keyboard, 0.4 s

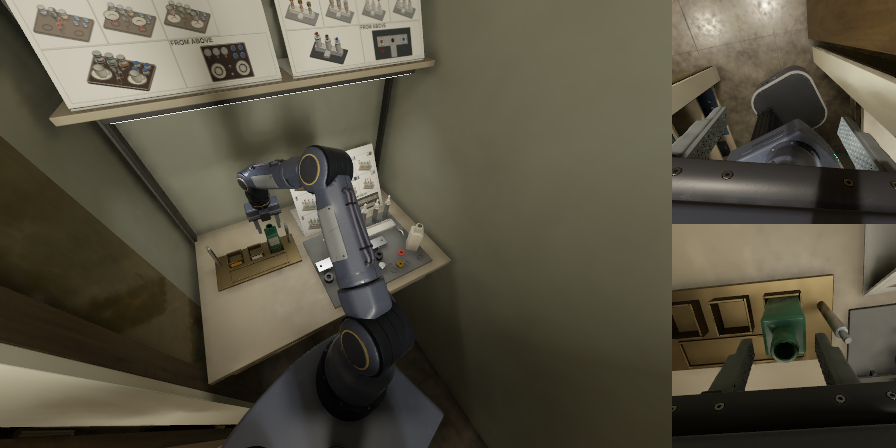R -250 636 549, 1 100 -1, 91 0 40, 60. L -411 390 -215, 0 100 0, -19 0 98, 110. Base. Head -45 48. Camera 779, 0 75 66, 100 0 0

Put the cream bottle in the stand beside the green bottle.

R> d33 r27 e3 z12
